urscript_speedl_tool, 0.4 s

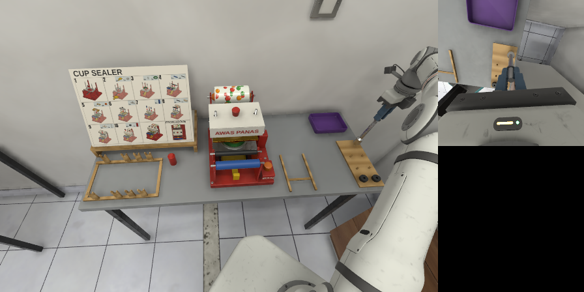R 615 549 547, 0 100 0, 95 0 32, 13. Base. Head 36 53. Camera 735, 0 80 60, 100 0 0

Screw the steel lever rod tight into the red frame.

speedl(in_tool([0.018, -0.057, -0.108, -0.02, 0.01, -0.49]), a=5)
rq_move(255)
set_base([0.000, 0.000, 0.000])
set_head([0.00, 0.00])
